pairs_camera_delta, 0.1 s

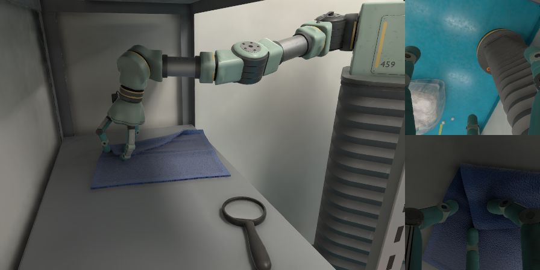R -226 41 768, -29 89 36, 95 23 20, 46, tips 0 -31 146, 27 16 147, -27 15 146. L 563 -46 489, 0 94 34, -90 -15 41, 142, tips 0 82 147, 71 -41 147, -71 -41 147. Camera 1275, 0 -94 -34

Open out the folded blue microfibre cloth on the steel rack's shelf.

R: position x=+2 y=+0 z=+1 grip=-7 thumb thumb_x=+0 thumb_y=+4 thumb_z=+0 index index_x=-4 index_y=-2 index_z=+0 middle middle_x=+4 middle_y=-2 middle_z=+0 | L: position x=+0 y=+0 z=+0 rotation rx=+0.0 ry=+0.0 rz=+0.1
